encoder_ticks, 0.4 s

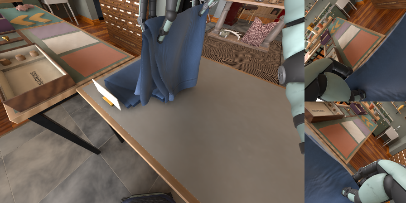R joints 118 49 -24 58 122 -130 35, 688 -187 269, 0 0 -100, 71 71 0, 1, tips 22 35 103, 21 51 106, 4 46 104. L joints 166 26 -103 69 159 -132 157, 544 -43 251, -1 0 -100, -71 -71 1, 3, tips 13 -33 104, 21 -49 105, 3 -49 105. Torso joints 53. Base. Head -5 27. Camera 306 -9 336, 61 -8 -79, -8 -100 4
3385,2605,1774,2711,3433,571,2451,1,22,35,103,21,51,106,4,46,104,3939,2344,874,2838,3860,551,3838,3,13,-33,104,21,-49,105,3,-49,105,53,0,0,2048,1991,2355

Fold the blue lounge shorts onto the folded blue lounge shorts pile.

3398,2580,1774,2675,3398,589,2425,0,18,61,89,16,30,96,4,39,101,3927,2358,875,2840,3840,555,3824,0,16,-61,89,16,-30,96,4,-41,100,53,0,0,2048,1992,2356
